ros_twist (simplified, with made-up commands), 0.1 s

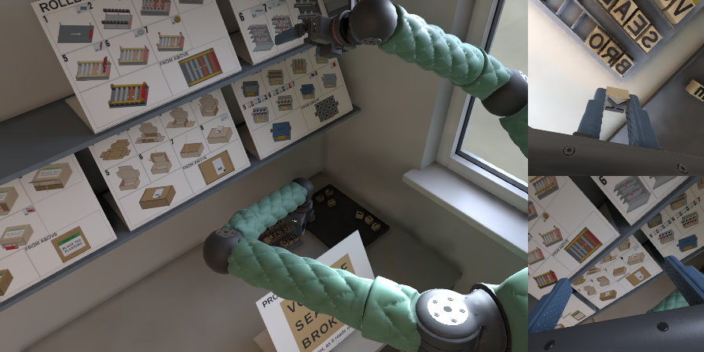R 589 440 945, 69 52 -51, 29 -84 -46, 110. L 788 399 91, 0 0 -100, 82 -57 0, 25. Base. Camera -372 644 1442, 74 -8 -67, -15 -99 -5

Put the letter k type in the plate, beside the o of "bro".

right_twist: {linear: {x: 0.000, y: 0.000, z: 0.000}, angular: {x: 0.00, y: 0.00, z: 0.00}}
right_gripper: {position: 0.110}
left_twist: {linear: {x: -0.019, y: 0.142, z: -0.013}, angular: {x: 0.00, y: 0.00, z: 1.76}}
left_gripper: {position: 0.000}
cmd_vel: {linear: {x: 0.000, y: 0.000}, angular: {z: 0.00}}
